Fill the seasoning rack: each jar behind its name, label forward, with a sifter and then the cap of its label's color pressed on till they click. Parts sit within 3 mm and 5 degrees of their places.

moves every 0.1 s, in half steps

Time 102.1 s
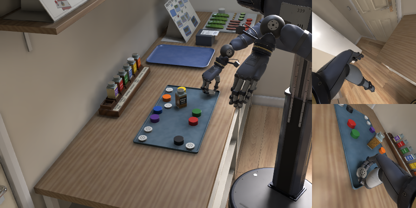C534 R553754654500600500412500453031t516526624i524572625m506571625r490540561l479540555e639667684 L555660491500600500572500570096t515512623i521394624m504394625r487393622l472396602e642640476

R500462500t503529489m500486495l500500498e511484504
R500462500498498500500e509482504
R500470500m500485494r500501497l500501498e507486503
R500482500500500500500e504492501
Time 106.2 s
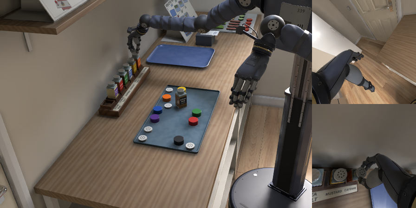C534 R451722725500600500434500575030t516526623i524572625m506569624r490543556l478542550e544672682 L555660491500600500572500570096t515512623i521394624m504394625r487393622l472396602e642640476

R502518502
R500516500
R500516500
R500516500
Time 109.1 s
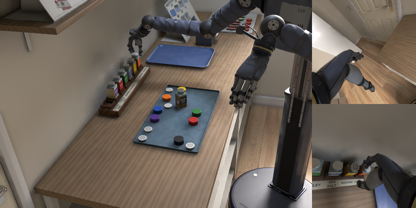C534 R454717706499600501430499571050t515514624i524579625m506579625r490541564l478540557e551679681 L556660491500600500572500570096t515512623i521394624m504394625r487393622l472396602e642640476

R524488400500492498500l501500502
R530494399498490498500r500499501
R536496400498490500500r500499501
R541496403498492500500l500500501
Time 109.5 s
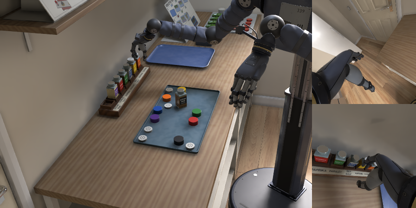C534 R460715687499600500425499567050t515514624i524579625m506579625r490541565l479540559e557686677 L555660491500600500572500570096t515512623i521394624m504394625r487393622l472396602e642640476

R545496406500492498500l500499501e528524487
R552496407500490498500e531520490
R554498410500490498500
R559498414498490498500
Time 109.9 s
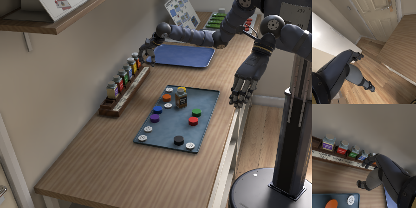C534 R472714665500600501421499561050t515514624i524579625m506579625r490540566l479539560e564691674 L555660491500600500572500570096t515512623i521394624m504394625r487393622l472396602e642640476

R563498415498490498500
R568496420500492500500
R573496423500492500500e539516491
R578498426500490498500e539514493
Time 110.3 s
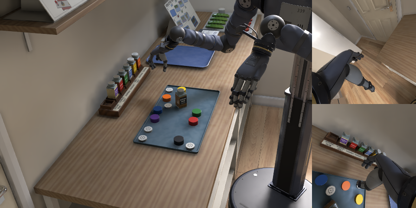C534 R487713648499600500417499556050t515514624i524579625m506579625r490540566l479539560e573696671 L555660491500600500572500570096t515512623i521394624m504394625r487393622l472396602e642640476

R579498432500490498500e541514490
R578496438e541512488
R573498445500496498500e537510489
R563498456e531510490
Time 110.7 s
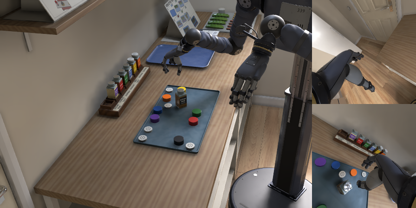C534 R504713635500600500415500552050t515514624i524579625m506579625r490540566l479539560e581698668 L555660491500600500572500570096t515512623i521394624m504394625r487393622l472396602e642640476

R553498466e525508491
R536500477
R524500485
R511500494
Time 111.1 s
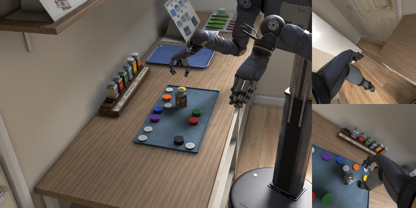C534 R511712630500600500415500552050t515514624i524579625m506579625r490540566l479539560e586699667 L555660491500600500572500570096t515512623i521394624m504394625r487393622l472396602e642640476

R504500497
hold
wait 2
R500510500e500510502 L500510500e500510500
R500526500e500526502 L500526500e500526500
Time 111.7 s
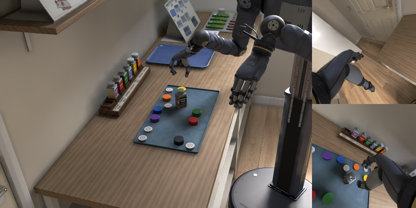C534 R511713630500600500415500552050t515514624i524579625m506579625r490540566l479539560e586700667 L555660491500600500572500570096t515512623i521394624m504394625r487393622l472396602e642641476

R500542500e504538501 L500542500e500540500
R498550500e508540500 L500550500e502546500
R500546500e506540501 L500546500e502544500
R500540500e502540502 L500540500e500540500
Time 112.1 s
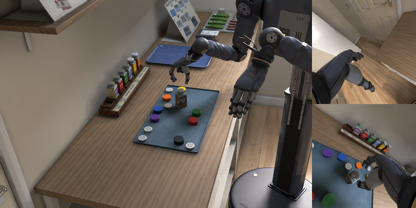C534 R511723630500600500414500552050t515514624i524579625m506579625r490540566l479539560e587708667 L555671491500600500572500570096t515512623i521394624m504394625r487393622l472396602e642650476

R500530500e496540501 L500530500e498534500
R500516500e492532501 L500516500e498522498
hold
hold
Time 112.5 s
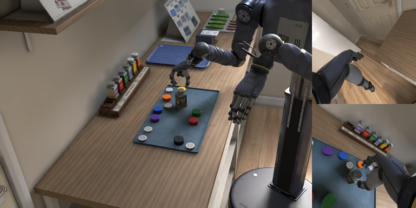C534 R511727630500600500415500552050t515514624i524579625m506579625r490540566l479539560e586715667 L555675491500600500572500570096t515512623i521394624m504394625r487393622l472396602e642655476

hold
hold
R500518500498500500500
R498536502
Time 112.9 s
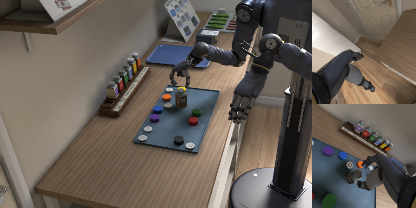C534 R511729630500600500414500552050t515514624i524579625m506579625r490540566l479539560e587714667 L555675491500600500572500570096t515512623i521394624m504394625r487393622l472396602e642655476

R500540502
R502536500t500504500i500496500m500496500
R500524500i500498500m500499500
R500512502t501509499i500496500m500496500r500500498l500501498
